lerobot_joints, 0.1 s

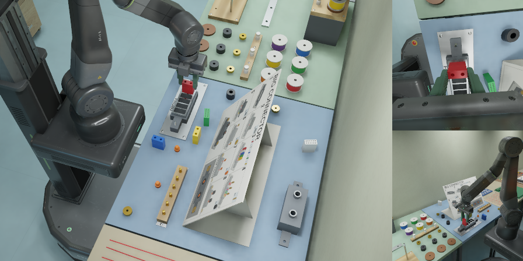R joints -50 18 117 0 45 -39, 304 189 89, 0 -1 -100, 100 -1 0, 36. Torso joints 378. Base. Camera 604 -683 1188, -17 53 -83, 95 30 0
{"j1.pos": -49.9, "j2.pos": 17.7, "j3.pos": 117.4, "j4.pos": -0.2, "j5.pos": 45.2, "j6.pos": -39.3, "grip.pos": 33, "t1.pos": 377.8, "forward.pos": 0.0, "left.pos": 0.0, "turn_left.pos": 0.0}

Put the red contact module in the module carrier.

{"j1.pos": -50.0, "j2.pos": 18.6, "j3.pos": 117.8, "j4.pos": -0.2, "j5.pos": 43.9, "j6.pos": -39.2, "grip.pos": 24, "t1.pos": 377.8, "forward.pos": 0.0, "left.pos": 0.0, "turn_left.pos": 0.0}
